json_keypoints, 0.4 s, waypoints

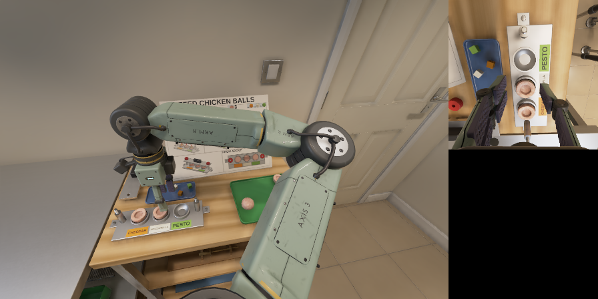R 552 106 92, 0 0 -100, -100 4 0, 52. Base. Camera 242 -14 476, 79 -13 -60, -17 -99 0
{"arm": {"points": [551.9, 105.6, 211.7, 588.1, 104.4, 91.8, 516.3, 107.4, 91.6]}, "base": [0.0, 0.0, 0.000]}

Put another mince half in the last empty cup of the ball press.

{"arm": {"points": [579.9, -56.0, 223.7, 615.7, -60.3, 103.7, 544.5, -50.8, 103.7]}, "base": [-0.1, 0.0, 0.000]}
